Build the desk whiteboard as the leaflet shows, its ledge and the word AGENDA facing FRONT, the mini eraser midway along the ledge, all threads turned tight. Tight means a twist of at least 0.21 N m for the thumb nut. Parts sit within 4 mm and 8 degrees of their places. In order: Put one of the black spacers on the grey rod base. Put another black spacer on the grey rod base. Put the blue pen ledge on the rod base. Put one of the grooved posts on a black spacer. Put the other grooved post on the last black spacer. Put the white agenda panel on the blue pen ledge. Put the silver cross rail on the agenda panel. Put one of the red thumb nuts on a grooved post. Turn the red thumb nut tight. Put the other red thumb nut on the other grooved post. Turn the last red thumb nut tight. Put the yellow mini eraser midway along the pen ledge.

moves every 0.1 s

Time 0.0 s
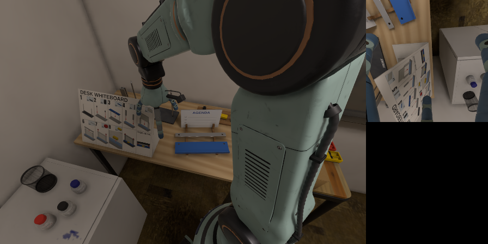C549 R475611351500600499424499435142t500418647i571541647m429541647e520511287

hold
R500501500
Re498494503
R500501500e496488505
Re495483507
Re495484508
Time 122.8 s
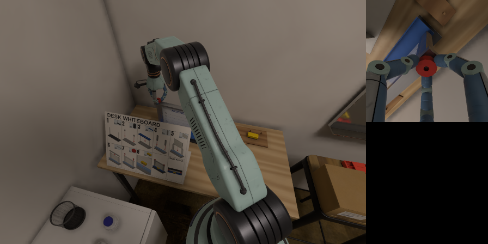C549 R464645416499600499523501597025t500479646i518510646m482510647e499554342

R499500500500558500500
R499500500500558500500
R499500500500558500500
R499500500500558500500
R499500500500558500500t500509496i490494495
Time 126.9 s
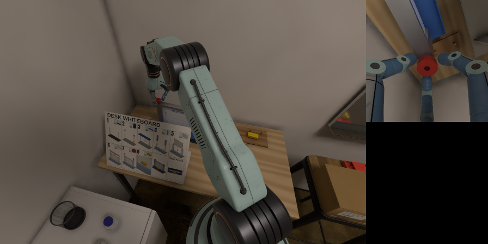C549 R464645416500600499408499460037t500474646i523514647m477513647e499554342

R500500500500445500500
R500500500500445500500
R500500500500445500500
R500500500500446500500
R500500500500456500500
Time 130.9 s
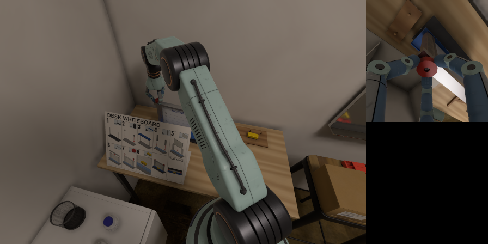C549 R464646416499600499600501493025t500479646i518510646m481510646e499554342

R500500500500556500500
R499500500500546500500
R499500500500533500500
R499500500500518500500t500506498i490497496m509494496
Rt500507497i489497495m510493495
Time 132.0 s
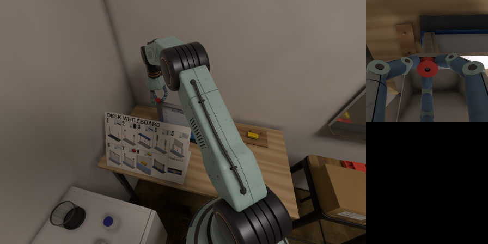C549 R464646416499600499566500424028t500479646i519512647m480511647e499554342

R500500500500478500500t500496500i503502500m497502500
R500500500500463500500
R500500500500451500500t500498500i502501500m498501500
R500500500500447500500t500498500
R500500500500446500500i501500500
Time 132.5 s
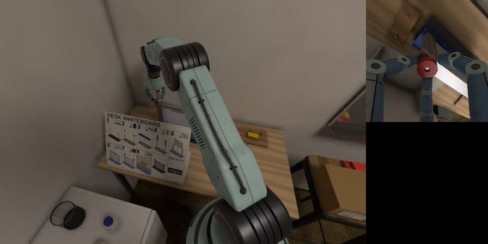C549 R464646416499600499600501494036t500474646i522513647m477513647e499554342

R500500500500445500500
R500500500500444500500
R500500500500444500500
R500500500500445500500
R500500500500445500500
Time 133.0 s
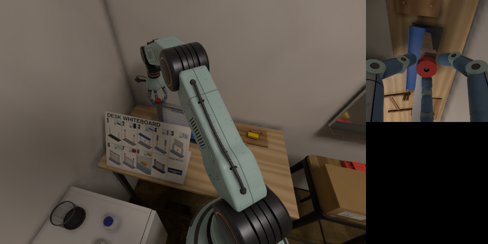C549 R464646416500600499556501583036t500474646i523513647m477513647e499554342

R500500500500445500500
R500500500500444500500
R500500500500445500500
R500500500500445500500
R500500500500445500500
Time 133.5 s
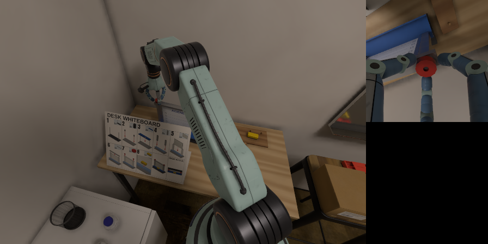C549 R464646416499600500458500591036t500474646i523513647m477513647e499554342

R500500500500445500500
R500500500500445500500
R500500500500445500500
R500500500500445500500
R500500500500445500500
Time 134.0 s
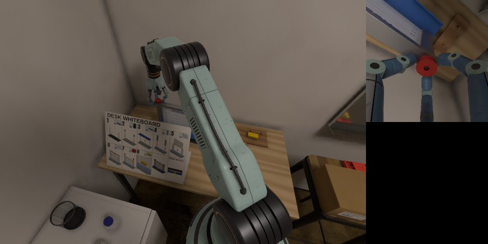C549 R464646416499600499401499511036t500474646i523513647m477513647e499554342

R500500500500445500500
R500500500500445500500
R500500500500444500500
R500500500500445500500
R500500500501445500500
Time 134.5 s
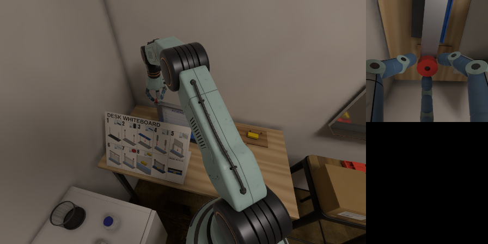C549 R464646416499600499432498426036t500474646i523513647m477513647e499554342

R500500500501445500500
R500500500500447500500
R500500500500457500500
R500500500500469500500
R500500500500483500500
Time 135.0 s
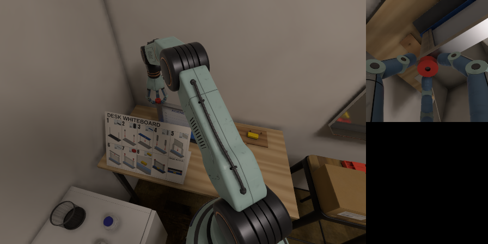C549 R464646416499600499514499401036t500474646i523513647m477513647e499554342

R500500500500494500500
R500500500
hold
Rt500504501i496497500m504498500
hold
Rt500504500i495497500m504498500
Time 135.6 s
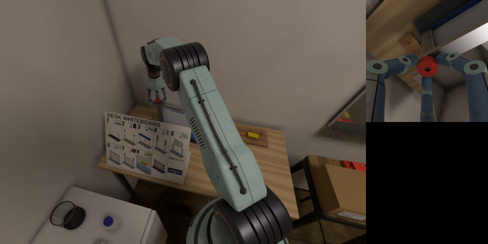C549 R464646416499600499516499401031t500476647i520512647m480512647e499554342

Rt500506500i495497500m504498500
R500500500500502500500t500506500i499500500m502499500
R500500500500506500500t500503499i495497498m504498498
R500501499500512500500t500508495i486492493m513493494
R500501499500523500500t500512493i482490490m516490491
